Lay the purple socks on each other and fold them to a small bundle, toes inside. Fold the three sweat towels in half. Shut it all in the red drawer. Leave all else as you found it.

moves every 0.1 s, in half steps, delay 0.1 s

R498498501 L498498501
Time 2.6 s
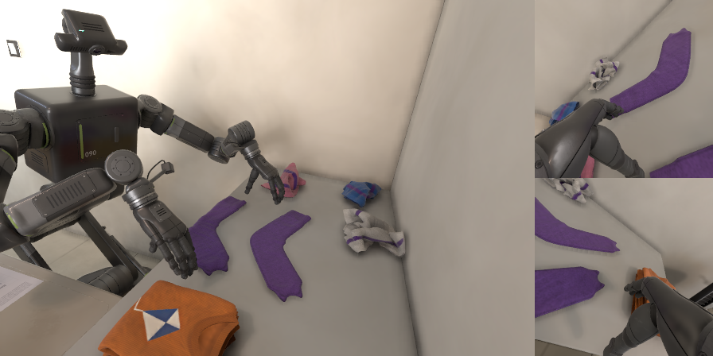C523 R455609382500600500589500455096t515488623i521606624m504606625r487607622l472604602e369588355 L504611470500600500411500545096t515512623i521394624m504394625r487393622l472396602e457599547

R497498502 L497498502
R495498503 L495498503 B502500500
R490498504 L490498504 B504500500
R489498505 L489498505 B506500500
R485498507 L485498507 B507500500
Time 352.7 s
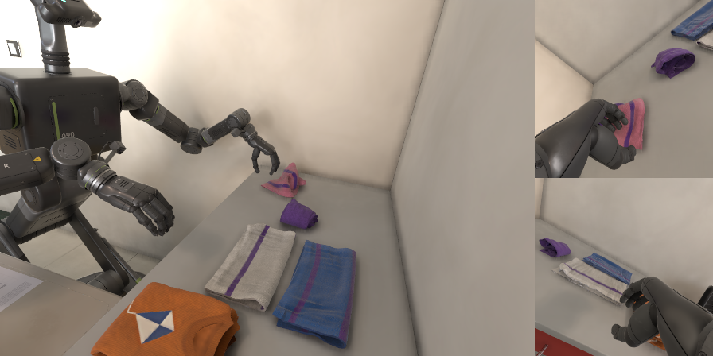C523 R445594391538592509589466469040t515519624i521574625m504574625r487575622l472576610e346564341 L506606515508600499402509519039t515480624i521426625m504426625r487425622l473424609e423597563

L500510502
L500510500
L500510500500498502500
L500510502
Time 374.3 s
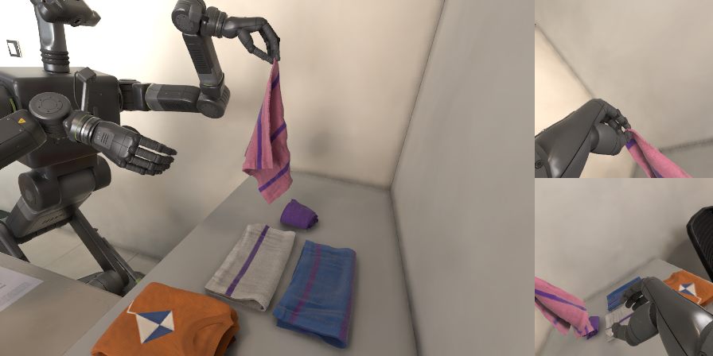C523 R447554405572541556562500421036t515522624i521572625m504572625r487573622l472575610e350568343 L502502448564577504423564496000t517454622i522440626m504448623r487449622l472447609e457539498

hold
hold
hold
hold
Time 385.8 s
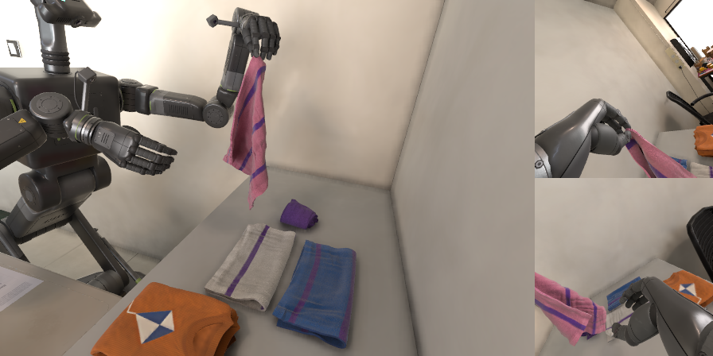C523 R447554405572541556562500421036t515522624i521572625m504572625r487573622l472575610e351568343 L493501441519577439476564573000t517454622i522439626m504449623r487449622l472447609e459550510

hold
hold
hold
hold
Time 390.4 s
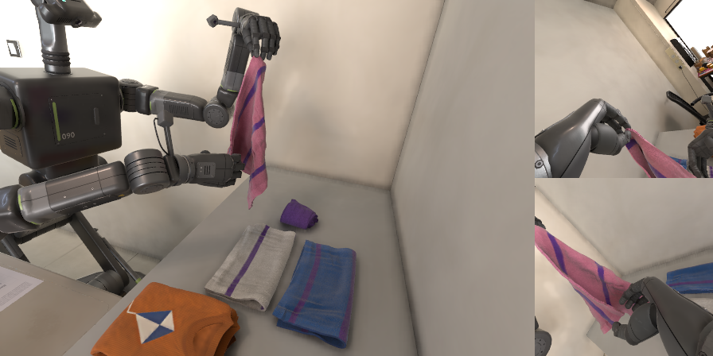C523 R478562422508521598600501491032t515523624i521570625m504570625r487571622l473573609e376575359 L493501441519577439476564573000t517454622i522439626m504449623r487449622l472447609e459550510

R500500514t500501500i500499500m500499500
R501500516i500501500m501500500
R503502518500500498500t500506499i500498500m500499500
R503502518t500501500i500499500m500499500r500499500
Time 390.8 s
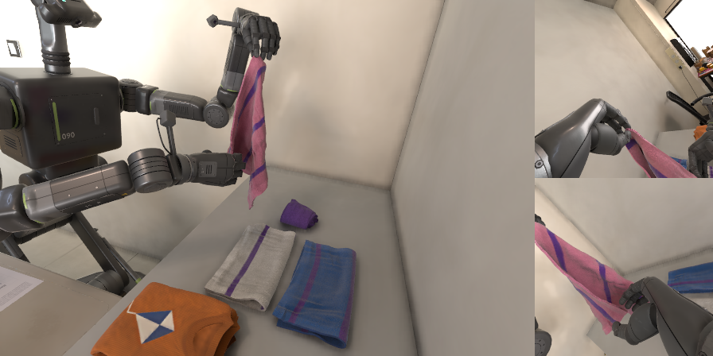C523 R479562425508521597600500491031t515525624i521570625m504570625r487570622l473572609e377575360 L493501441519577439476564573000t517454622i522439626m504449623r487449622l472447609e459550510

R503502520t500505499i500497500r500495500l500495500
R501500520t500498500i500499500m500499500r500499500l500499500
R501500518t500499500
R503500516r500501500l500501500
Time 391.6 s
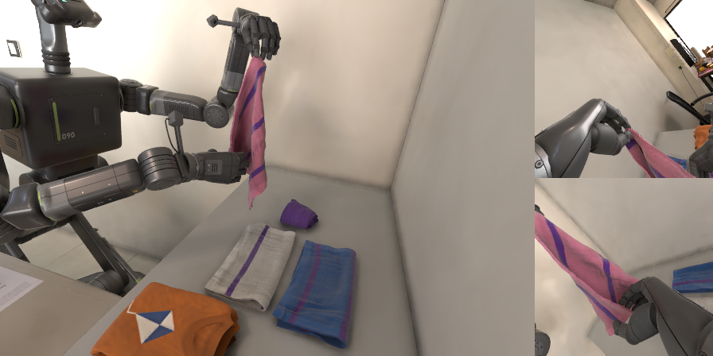C523 R480563431508521597600500491028t515526624i521568625m504569625r487569622l473571609e380576363 L493501441519577439476564573000t517454622i522439626m504449623r487449622l472447609e459550510

hold
hold
hold
hold
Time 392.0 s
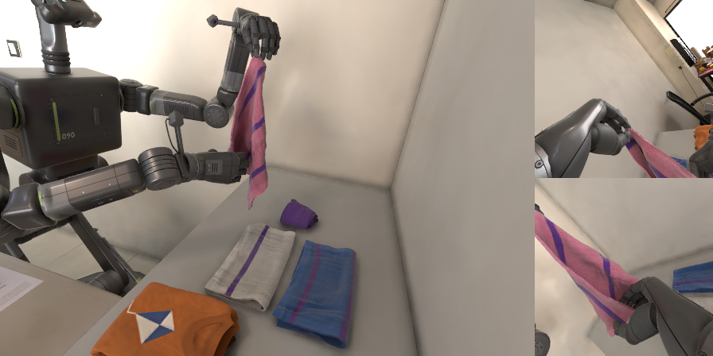C523 R480563431508521597600500491028t515526624i521568625m504569625r487569622l473571609e380576363 L493501441519577439476564573000t517454622i522439626m504449623r487449622l472447609e459550510

hold
Rt500501500i500499500r500498500l500498500
Rt501509498i500496499m500498499
Rt500502500i500499500m500499500
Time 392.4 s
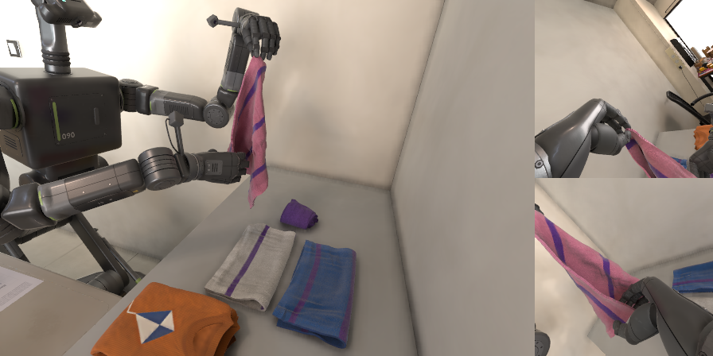C523 R480563431508521597600500491026t515527624i521567625m504568625r487568622l473570609e380576363 L493501441519577439476564573000t517454622i522439626m504449623r487449622l472447609e459550510

Rt501510498i500495499m500497499
Rt499499502i500499501m500497501r500498500l500498500
Rt500503500i500498500m500499500
Rt499496502i500501501m500500501r500498500
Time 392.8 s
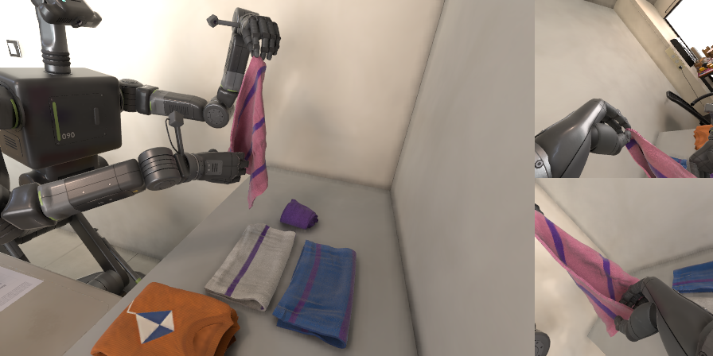C523 R480563431508521597600500491018t515532624i521564625m504565625r487566622l472568609e380576363 L493501441519577439476564573000t517454622i522439626m504449623r487449622l472447609e459550510

Rt500498500m500499500
Rt500498500i500499500r500496500l500496500
Rt500506498i500496499r500497500
Rt500502500i500497500m500498500l500499500
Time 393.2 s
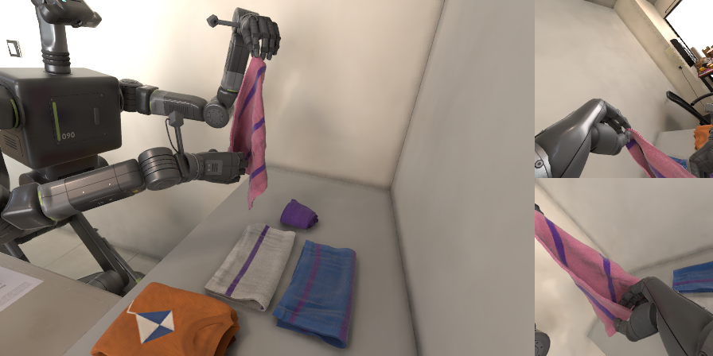C523 R480563431508521597600500491018t515531624i521563625m504565625r487563622l472565609e380576363 L493501441519577439476564573000t517454622i522439626m504449623r487449622l472447609e459550510

Rt500503500i500498500m500499500l500499500
Rt501510498i500495499m500497499
Rt500499500i500499500m500498500
Rt500499500m500499500r500497500l500497500
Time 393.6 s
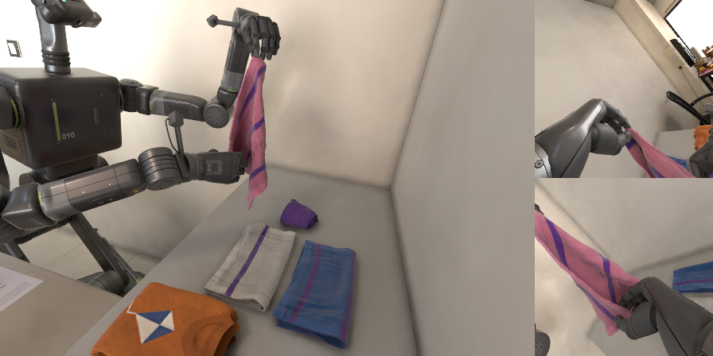C523 R480563431508521597600500491007t516538623i521559625m504562625r487562622l472564609e380576363 L493501441519577439476564573000t517454622i522439626m504449623r487449622l472447609e459550510

Rt500503499i500497499m500498500r500494500l500495500
Rt500499501i500499500m500498500r500498500l500499500
Rt500501500i500498500m500499500r500496500l500497500
Rt501508498i500495499m500497499l500497500
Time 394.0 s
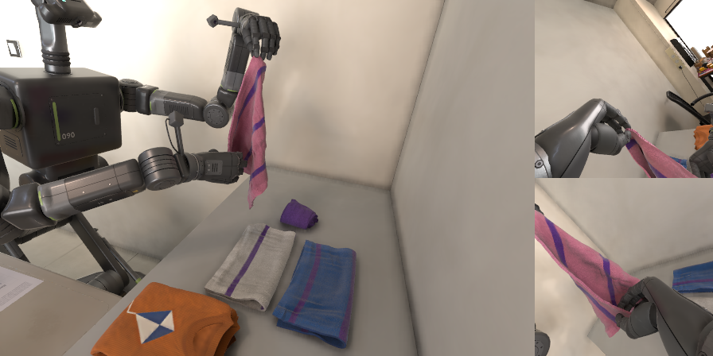C523 R480563431508521597600500491008t515536624i521558625m504560625r487558622l472561609e380576363 L493501441519577439476564573000t517454622i522439626m504449623r487449622l472447609e459550510

Rt502518493i500490497m500495498r500496500l500496500
Rt501514495i500492498
Rt499494502i500503501m500497501r500501500l500501500
Rt500502500i499499500m500500501r500499500l500499500
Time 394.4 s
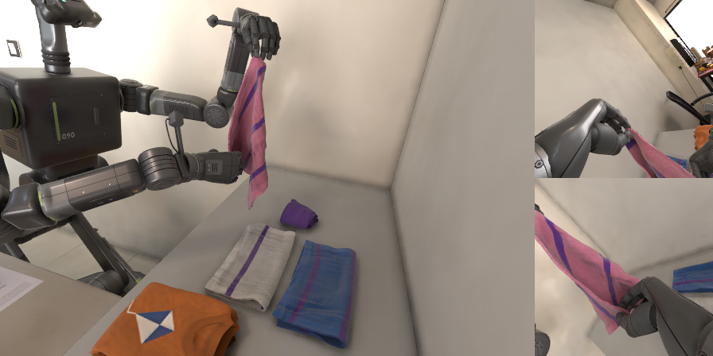C523 R480563431508521597600500491002t516540623i521556625m504558624r487555622l472557609e380576363 L493501441519577439476564573000t517454622i522439626m504449623r487449622l472447609e459550510

Rt501511496i499493497m500498499l500498500
Rt502521492i499488496m500496498r500497500
Rl501498500
hold
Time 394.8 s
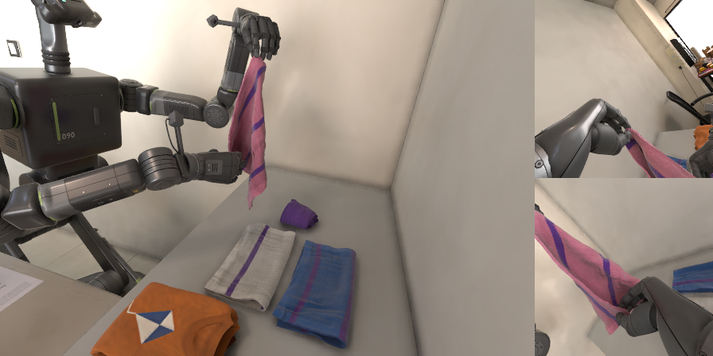C523 R480563431508521597600500491000t516541623i521556625m504557624r487553622l472555609e380576363 L493501441519577439476564573000t517454622i522439626m504449623r487449622l472447609e459550510

Ri500488495m501495498r500499500l500499500
Rr500499500l500499500
Rt502519492
hold
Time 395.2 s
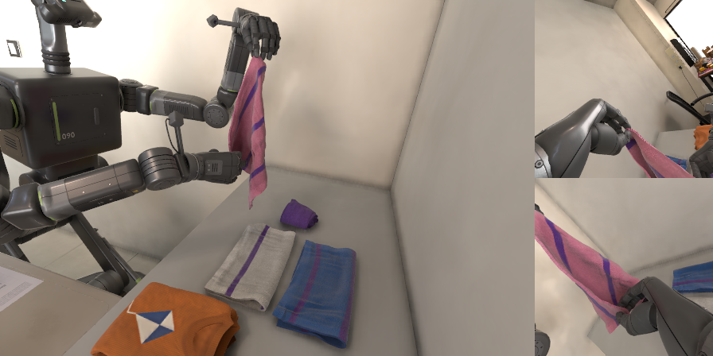C523 R480563431508521597600500491000t517542623i522557625m504557625r487552622l472554609e380576363 L493501441519577439476564573000t517454622i522439626m504449623r487449622l472447609e459550510

hold
hold
hold
hold
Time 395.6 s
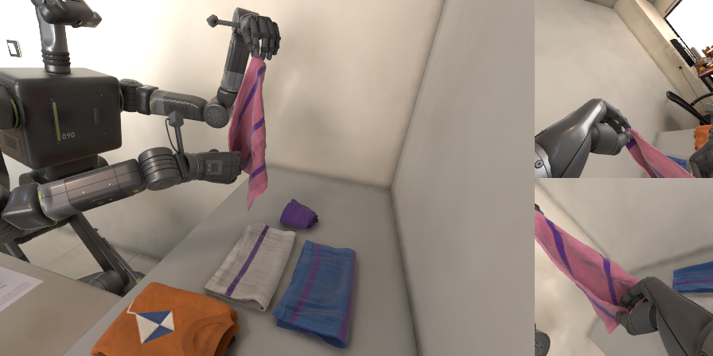C523 R480563431508521597600500491000t517542623i522557625m504557625r487552622l472554609e380576363 L493501441519577439476564573000t517454622i522439626m504449623r487449622l472447609e459550510

hold
hold
hold
hold
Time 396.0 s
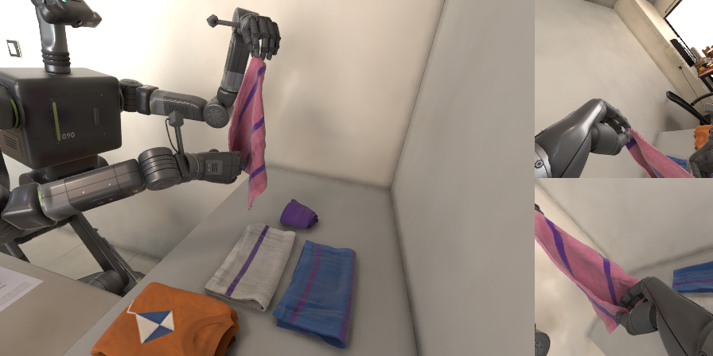C523 R480563431508521597600500491000t517542623i522557625m504557625r487552622l472554609e380576363 L493501441519577439476564573000t517454622i522439626m504449623r487449622l472447609e459550510

hold
hold
hold
hold
R493492495498502498500 L494498501500498500500
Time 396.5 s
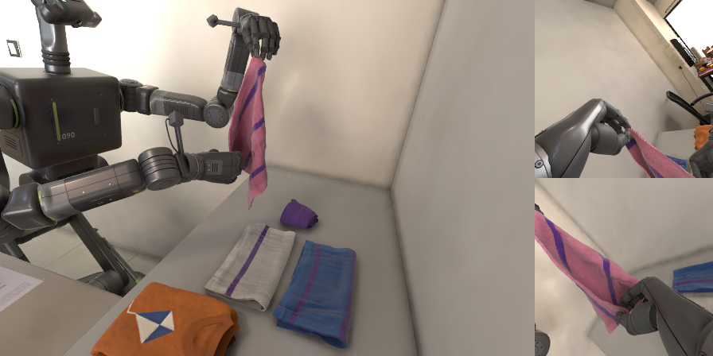C523 R480563431508521597600500491000t517542623i522557625m504557625r487552622l472554609e380576363 L493501441519577439476564573000t517454622i522439626m504449623r487449622l472447609e459550510

R490488490494502499500 L492498503498496502500
R487486484492502499500 L491496506498494502500
R485486484492502499500 L491496506501494504500
R485484482492504499500 L491498506501494504500
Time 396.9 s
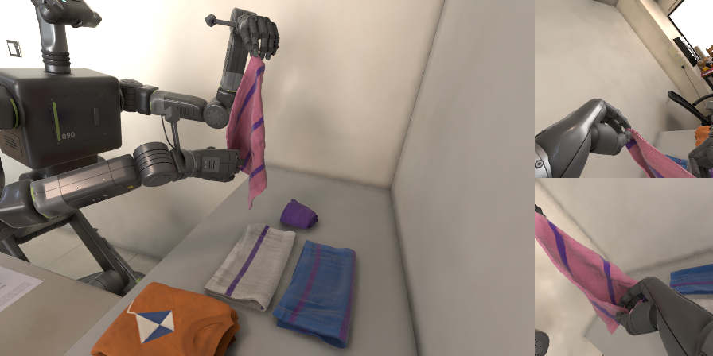C523 R479562428510525596599499490000t517542623i522557625m504557625r487552622l472554609e378573360 L492501442520577440472564572000t517454622i522439626m504449623r487449622l472447609e459551511

R484482480489504498500 L491498506501494504500
R483480481489504498500 L491498508501492504500
R483480481489504498500e486470478 L489498508501492504500
R483480481487504498500 L489498508501492506500
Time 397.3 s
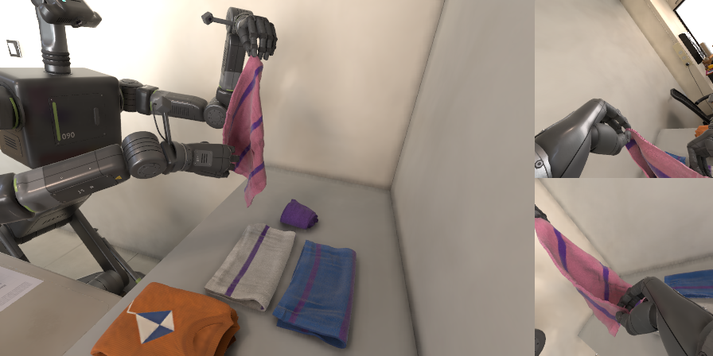C523 R476559424513532594599497487000t517542623i522557625m504557625r487552622l472554609e375568356 L491501444521578441467562571000t517454622i522439626m504449623r487449622l472447609e460551512

R482480477487504498500 L489498506501492506500
R480480477487504498500 L487498506501490506500
R480478477487504498500 L487498506499490506500
R480478477486504498500 L485498507499490506500
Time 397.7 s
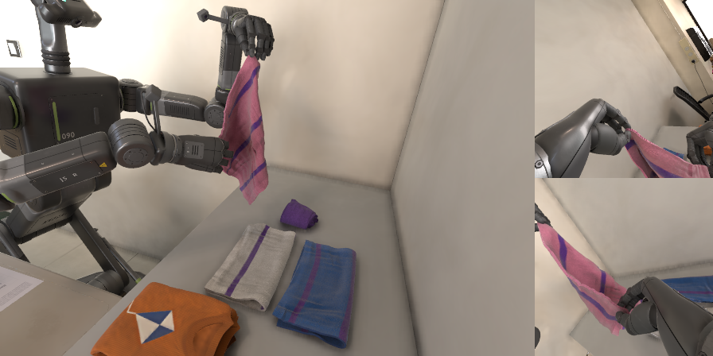C523 R473555419517539590599495484000t517542623i522557625m504557625r487552622l472554609e371563351 L489501445521579443460561568000t517454622i522439626m504449623r487449622l472447609e460551512

R480478477486504498500 L487498506501490506500
R480480475486504498500 L485500507501490506500
R478478475484506499500 L485502507501488506500
R478478475484506499500 L485504507501488506500
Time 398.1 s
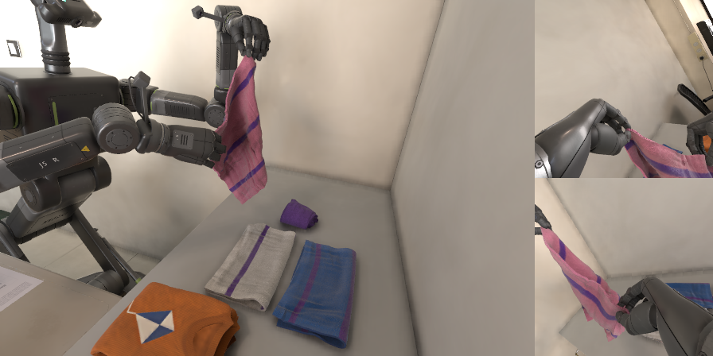C523 R469552414520548585598492482000t517542623i522557625m504557625r487552622l472554609e367558348 L487502446522580444452559565000t517454622i522439626m504449623r487449622l472447609e460551513

R478476477484506499500 L483508507501488506500
R478478477484504499500 L483512507499488508500
R480478477484506499500 L485514507499490508500
R480478475483506497500 L485516507501488508500
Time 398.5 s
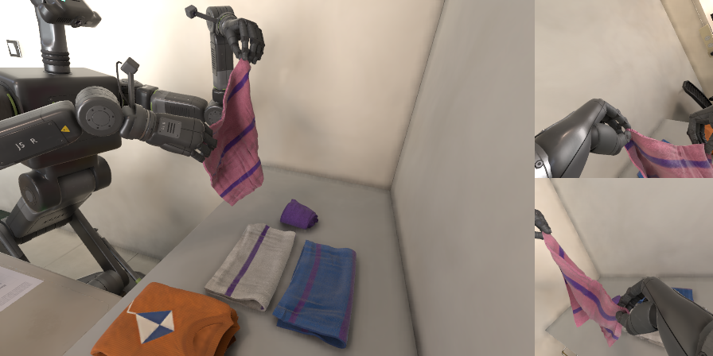C523 R465548409524557578597489479000t517542623i522557625m504557625r487552622l472554609e363552345 L484505447522581446444556561000t517454622i522439626m504449623r487449622l472447609e460552514

R478480477483506497500 L483516505501488506500
R478482477484506499500 L483516505501488506500
R478484477484506499500 L483516507499488508500
R480486477484504499500 L485520507501488508500
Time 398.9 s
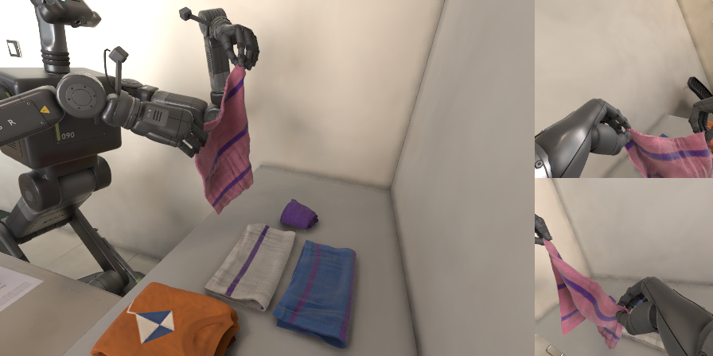C523 R462545404528566570596485476000t517542623i522557625m504557625r487552622l472554609e359548343 L481508448523583448436553556000t517454622i522439626m504449623r487449622l472447609e459554515

R480488479481504497500e480476491 L483522505501488508500
R480488479483506497500i498487495 L482526503501488508500e500510514
R481486481484506499500 L482528501499488508500e500508526
R481488481484506499500 L482528503501488506500e498508527
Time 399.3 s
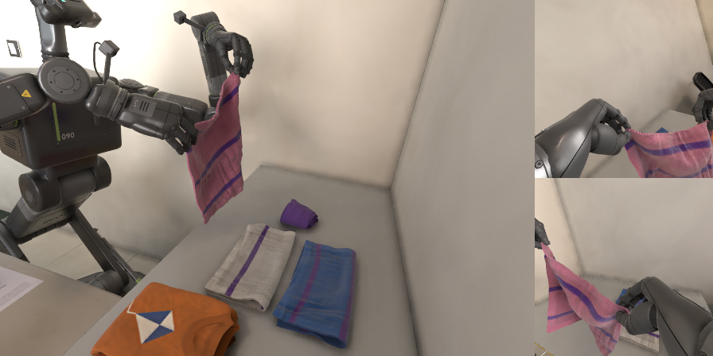C523 R458543399531573561595481475000t517543623i522557625m504557625r487552622l472554609e355544341 L478514449523584451429549550000t517454622i522439626m504449623r487449622l472447609e459556517

R481490483484506499500 L482528503501490506500e498506525
R481492483484506499500l500499500 L482530501501490508500e499504529
R483492483484506499500 L484530501499490508500e500504524
R483492485483504497500 L484530501499488506500e498500523
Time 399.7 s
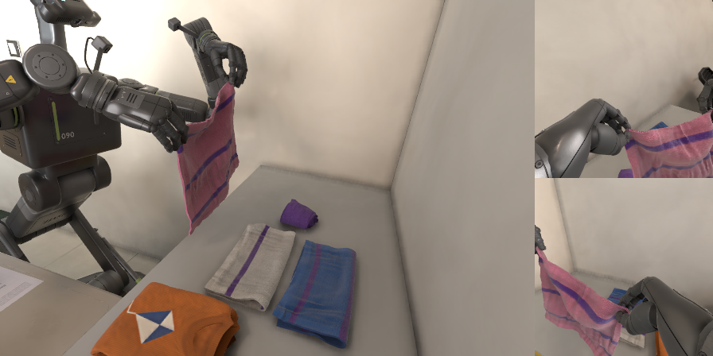C523 R455542395534579551593477473000t517543623i521557625m504557625r487552622l472553609e352541340 L475520449522585453423545545000t516454622i522439626m504449623r487449622l472447609e459557522

R484494487486504498500 L484530501501488506500e498498527
R484494487486504498500 L484530501501490506500e497500521
R484494489486506498500 L484530501501492506500e499502518
R486494488487506498500 L484530501501492506500e499498520
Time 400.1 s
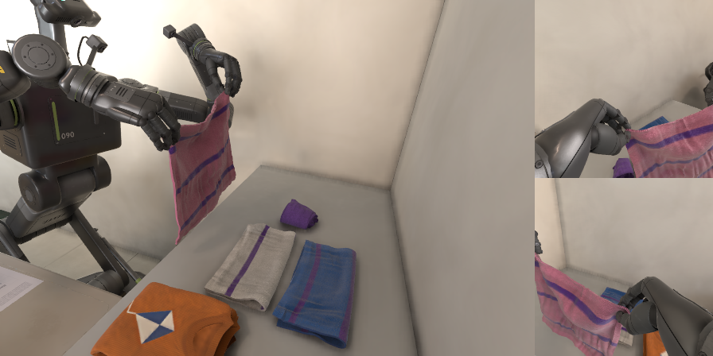C523 R452542392537583542592473473000t517543623i521558625m504557625r487552622l472553609e349539340 L472527449522586454418542539000t516454622i522440626m504449623r487449622l472447609e459557527

R486496488487504498500 L486528500501490506500e499498518
R486496490487504498500 L486528498499490506500e499498516
R486496492487504498500 L486528498499492506500e497494519
R488498492490504500500i499486495 L486528498501494504500e498496514
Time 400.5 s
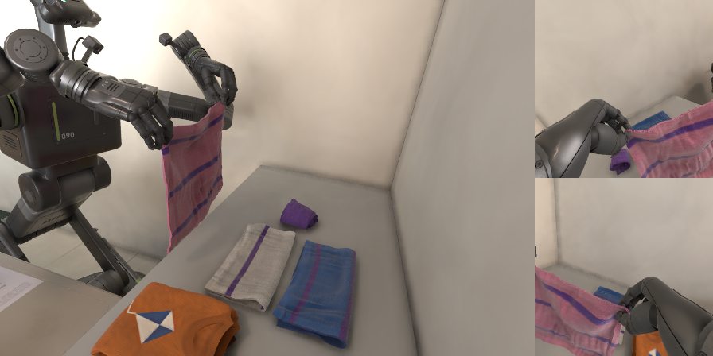C523 R450541389539586533591469472000t517543623i521558625m504557625r487552622l472553609e347538339 L469533448522587456414539534000t516454622i522440626m504449623r487449622l472447609e458556530

R490496491490504500500 L488524500501494504500e499502504
R491496493490504500500 L487524498501492504500e500506502
R491496493490502500500r500499500 L487522498501492504500e501502504
R489496496492502499500 L487522498501494504500e499496508
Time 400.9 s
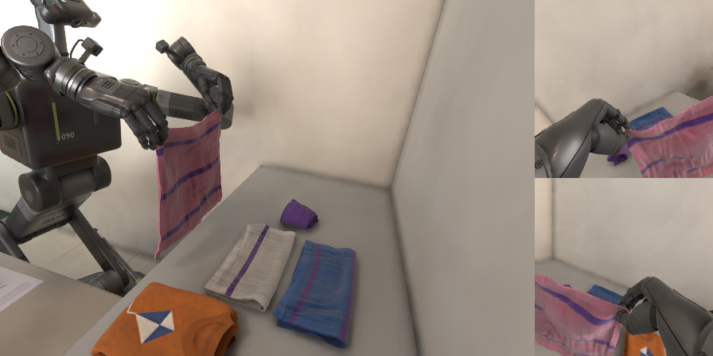C523 R448541387540588526590467472000t517543623i522558626m504557625r487552622l472553609e346537339 L467538448522588457412536530000t516454622i522440626m504449623r487449622l472447609e458557531

R491498495494502499500 L490518500501496504500e500494510
R494498499496502499500 L494510501e499496506
Le498498502
hold
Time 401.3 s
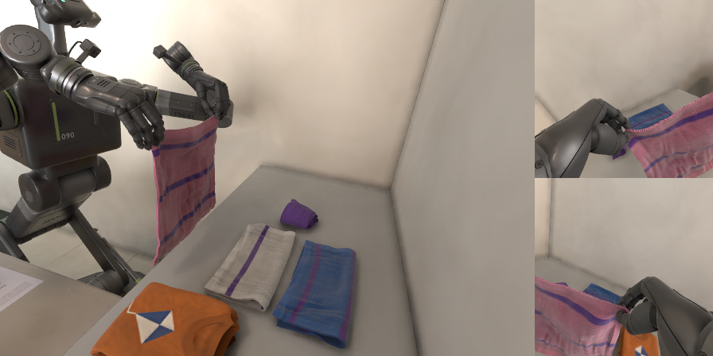C523 R447541386541588523590466472000t517543623i522558626m504557625r487551622l472553609e345537339 L466541448521588458411534528000t516454622i522440626m504449623r487449622l472447609e458556533

hold
R498498500
hold
hold
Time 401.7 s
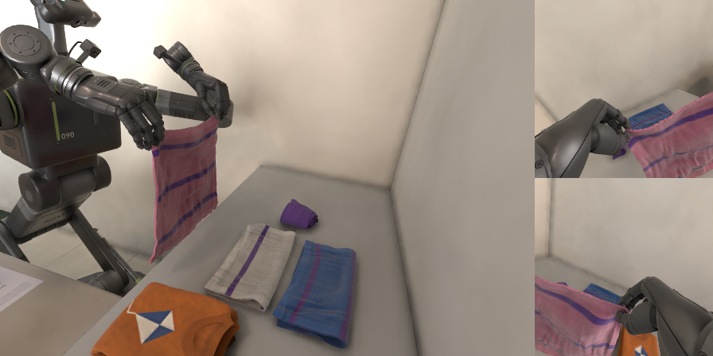C523 R447541386541588523590466472000t517543623i522558626m504557625r487551622l472553609e345537339 L466541448521588458411534528000t516454622i522440626m504449623r487449622l472447609e458556533

hold
hold
hold
hold
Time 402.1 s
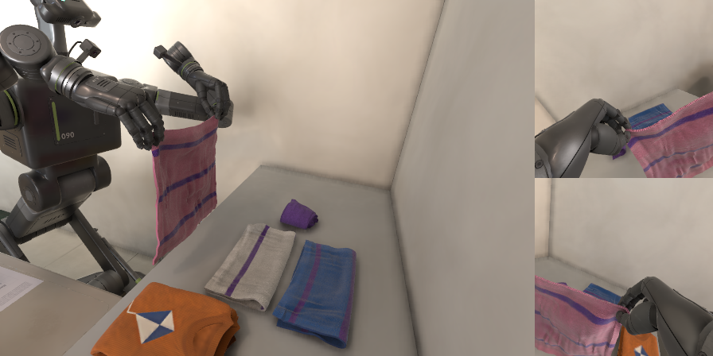C523 R447541386541588523590466472000t517543623i522558626m504557625r487551622l472553609e345537339 L466541448521588458411534528000t516454622i522440626m504449623r487449622l472447609e458556533

hold
hold
hold
hold
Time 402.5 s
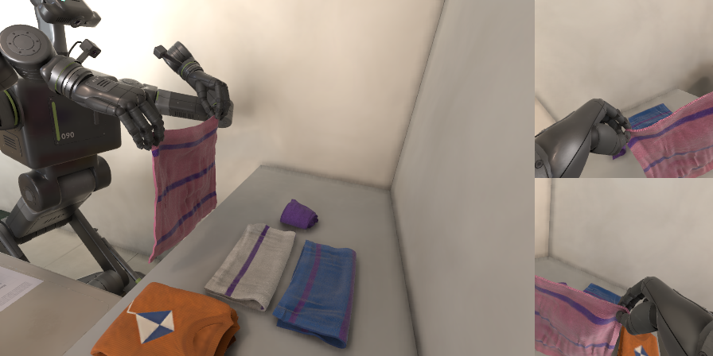C523 R447541386541588523590466472000t517543623i522558626m504557625r487551622l472553609e345537339 L466541448521588458411534528000t516454622i522440626m504449623r487449622l472447609e458556533

hold
hold
hold
hold
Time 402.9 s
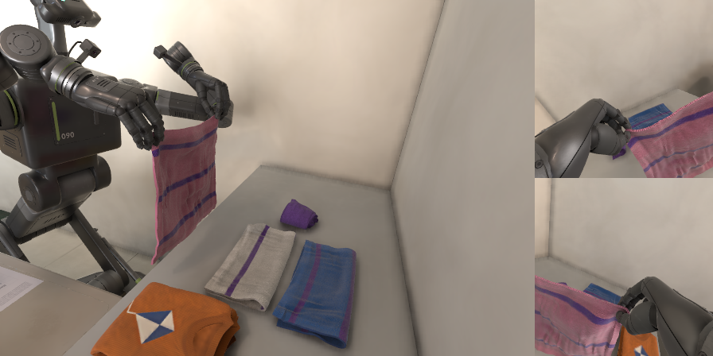C523 R447541386541588523590466472000t517543623i522558626m504557625r487551622l472553609e345537339 L466541448521588458411535528000t516454622i522440626m504449623r487449622l472447609e458556533

hold
hold
hold
hold
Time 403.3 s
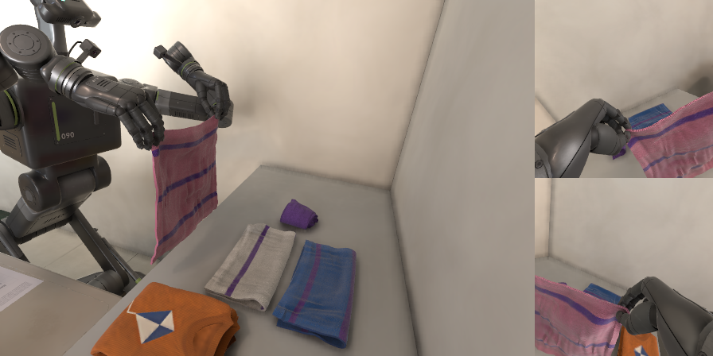C523 R447541386541588523590466472000t517543623i522558626m504557625r487551622l472553609e345537339 L466541448521588458411535528000t516454622i522440626m504449623r487449622l472447609e458556533

hold
hold
hold
hold
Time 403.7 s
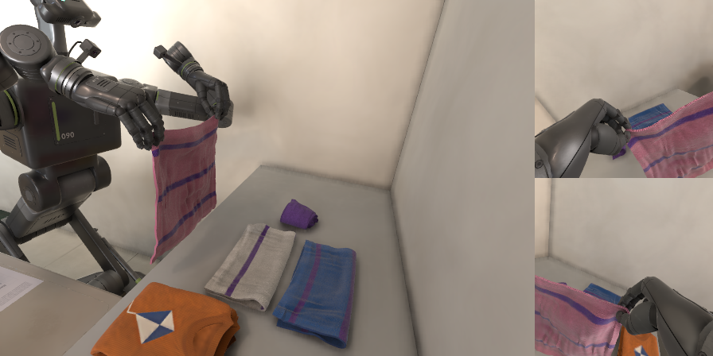C523 R447541386541588523590466472000t517543623i522558626m504557625r487551622l472553609e345537339 L466541448521588458411534528000t516454622i522440626m504449623r487449622l472447609e458556533

hold
R495504505 L492504503500498500500
R489510508498500500500 L489510504502498500500
R485514509 L485514505e499498506
R485514507496502501500 L485516507504498497500e498492513
R487516506 L485516507504498497500e498490514
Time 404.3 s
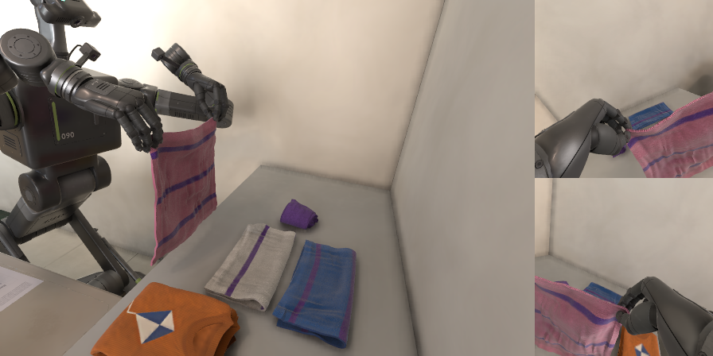C523 R445544387541589522590466473000t517543623i522558626m504557625r487551622l472553609e344538339 L464544448521589459410534528000t516454622i522440626m504449623r487449622l472447609e458556534

R487518506496502501500 L487518506504498499500e500494512
R487520506 L489518506504498499500e499498508
R489518506496502501500 L489520506506498499500e501502504
R489516508 L489518504e499498504
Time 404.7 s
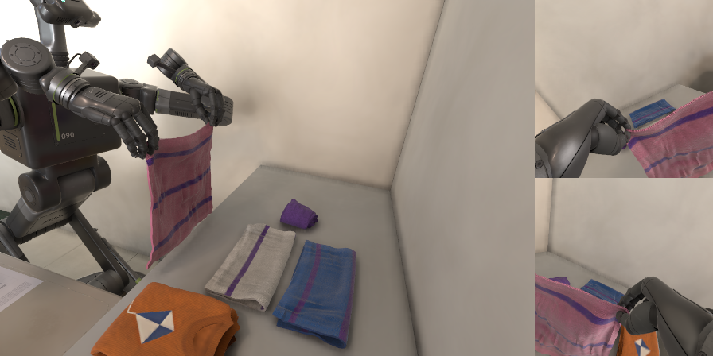C523 R443548388540589520590466472000t517543623i522558626m504557625r487551622l472553609e342539338 L462547449523589462410535527000t516454622i522440626m504449623r487449622l472447609e458555536

R489520508496500503500 L489520504504498499500e499494506
R491520506496500503500 L490518504504498499500e499490508
R493520505496502501500 L490520504506498499500e501494506
R492520503496502501500 L492520503506498499500e500496502
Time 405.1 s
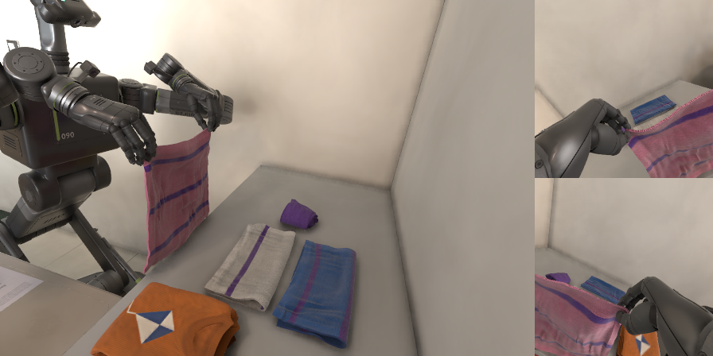C523 R441552389539590517590466473000t517543623i522558626m504557625r487551622l472553609e342540338 L460552450524591465410534527000t516454622i522440626m504449623r487449622l472447609e457553537

R492520503494502501500 L494520503506498497500
R494520503494502501500 L494520503506498497500
R497518505494502501500 L494520503506498499500
R497518505 L494518503506498499500e499496496
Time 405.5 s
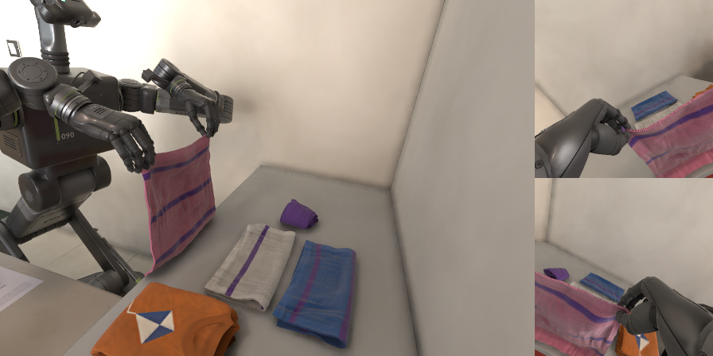C523 R441556389539591513590466472000t517543623i522558626m504557625r487551622l472553609e342541338 L460556451526591469410535527000t516454622i522440626m504449623r487449622l472447609e458554536

R497518505496502503500 L496518501506498499500e502492500
R498516502496502503500 L498516500506498497500e502492502
R500516502496502501500 L500516500e501494506
R504514499 L504514499e497496507
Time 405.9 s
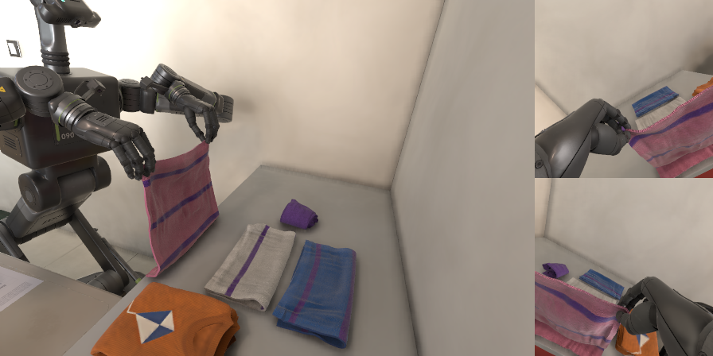C523 R441560389538592511590466472000t517543623i522558626m504557625r487551622l472553609e343542338 L459560451527592473410535528000t516454622i522440626m504449623r487449622l472447609e458553537

R508514499498500498500 L510514498500500498500
R515512495499500496500 L516514497
R523514494 L523512494499500496500
R529512493499500496500 L527512493
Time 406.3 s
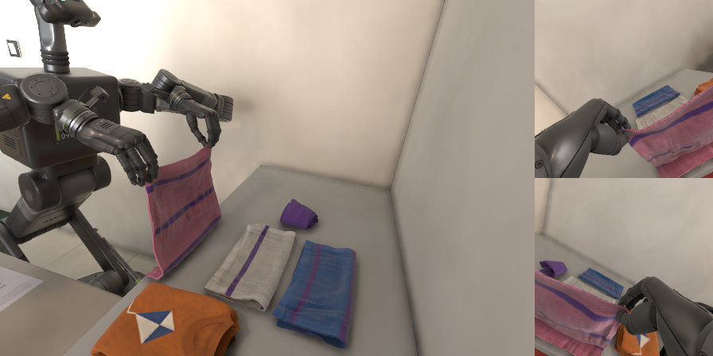C523 R443564388539591510589464472000t517543623i522558626m504557625r487551622l472553609e344544338 L462564450528592473411536528000t516454622i522440626m504449623r487449622l472447609e457554538

R531510493 L531512491
R533510490 L533510490497500496500
R535510490499500496500 L535510490
R535512490 L535512492
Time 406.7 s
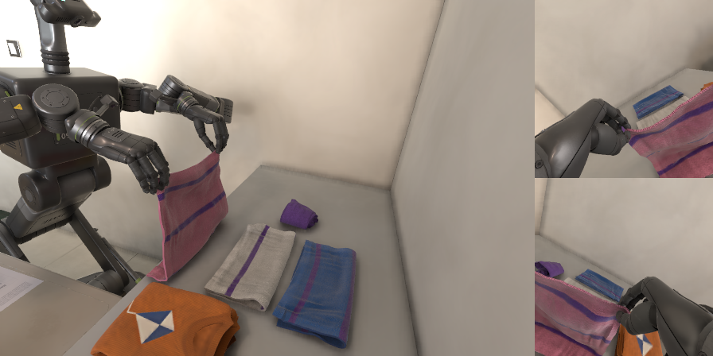C523 R450566386541591509589463473000t517543623i522558626m504557625r487551622l472553609e348546339 L469566448530591472411538527000t516454622i522440626m504449623r487449622l472447609e456556539

R533512490499500496500 L535512492499500496500
R531512491 L531512491
R527512491497500496500 L525514492
R515508495 L515508495500500498500
